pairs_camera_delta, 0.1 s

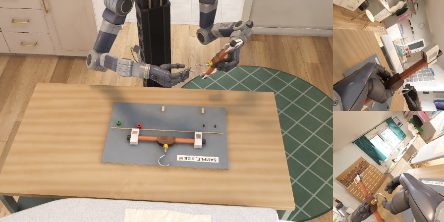R 70 -165 1437, 90 -27 33, 42 66 -62, 22, tips 15 28 124, 23 66 126, 7 65 126, -10 40 66, -22 39 60. L 211 -202 1495, -87 31 -37, -41 -89 21, 16, tips 15 -30 124, 24 -62 125, 6 -61 125, -10 -43 55, -22 -42 50. Base. Camera 1266, 0 -65 -76

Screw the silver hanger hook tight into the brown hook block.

R: position x=+0 y=-1 z=+2 rotation rx=-17.6 ry=+4.6 rz=-6.5 grip=-1 thumb thumb_x=+0 thumb_y=+0 thumb_z=+0 index index_x=+0 index_y=+0 index_z=+0 middle middle_x=+0 middle_y=+0 middle_z=+0 ring ring_x=+0 ring_y=+0 ring_z=+0 little little_x=+0 little_y=+0 little_z=-1 | L: position x=-1 y=-2 z=-1 rotation rx=+20.8 ry=-6.3 rz=+8.0 grip=-15 thumb thumb_x=+3 thumb_y=-28 thumb_z=-11 index index_x=-2 index_y=+11 index_z=-4 middle middle_x=+0 middle_y=+15 middle_z=-7 ring ring_x=+0 ring_y=+0 ring_z=+0 little little_x=+0 little_y=+0 little_z=+0 | base forward=+0 left=+0 turn_left=+0.0
